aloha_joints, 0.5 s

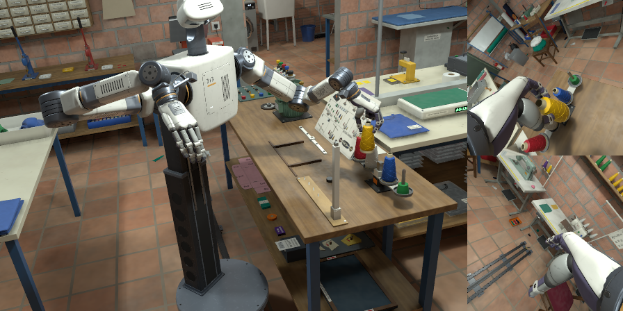R joints 65 110 -38 135 -91 79 -132, 358 -419 476, 0 -1 -100, 96 -29 0, 96, tips 15 -12 123, 21 106 124, 4 106 125, -13 107 122, -28 104 102. L joints 31 41 -18 110 27 -95 42, 572 334 277, 0 0 -100, -94 -33 0, 32, tips 14 -23 124, 24 -70 125, 6 -71 125, -10 -43 56, -22 -42 51. Torso joints 829. Base. Camera 1143 -1187 976, -57 69 -44, 80 59 -10
[0.540, 0.721, -0.314, 1.919, 0.466, -1.651, 0.730, 0.33, 0.014, -0.023, 0.124, 0.024, -0.070, 0.125, 0.006, -0.071, 0.125, -0.010, -0.043, 0.056, -0.022, -0.042, 0.051, 1.141, 1.916, -0.670, 2.348, -1.596, 1.375, -2.305, 1.00, 0.015, -0.012, 0.123, 0.021, 0.106, 0.124, 0.004, 0.106, 0.125, -0.013, 0.107, 0.122, -0.028, 0.104, 0.102, 0.829, 0.000, 0.000, 0.000]

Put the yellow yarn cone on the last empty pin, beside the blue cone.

[0.833, 0.508, -0.458, 1.480, 0.358, -1.529, 0.647, 0.18, 0.017, -0.049, 0.116, 0.022, -0.057, 0.122, 0.006, -0.059, 0.120, -0.010, -0.042, 0.056, -0.021, -0.042, 0.051, 1.142, 1.918, -0.672, 2.349, -1.595, 1.373, -2.306, 1.00, 0.015, -0.012, 0.123, 0.021, 0.106, 0.124, 0.004, 0.106, 0.125, -0.013, 0.107, 0.122, -0.028, 0.104, 0.102, 0.829, 0.000, 0.000, 0.000]
